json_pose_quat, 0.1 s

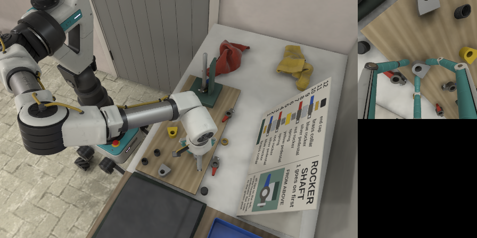R 625 -70 29, -10 16 -98, -53 82 19, 45, tips 0 -29 199, 25 15 199, -25 14 199. Camera 843 -463 937, -33 45 -83, 85 53 -5
{"arm": {"position": [0.625, -0.070, 0.029], "rotation": [0.026, 0.281, -0.955, -0.092], "gripper": 0.045, "thumb": [0.000, -0.029, 0.199], "index": [0.025, 0.015, 0.199], "middle": [-0.025, 0.014, 0.199]}}

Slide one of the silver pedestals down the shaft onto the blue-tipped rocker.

{"arm": {"gripper": 0.017, "thumb": [0.000, -0.016, 0.196], "index": [0.010, 0.006, 0.195], "middle": [-0.009, 0.005, 0.195]}}
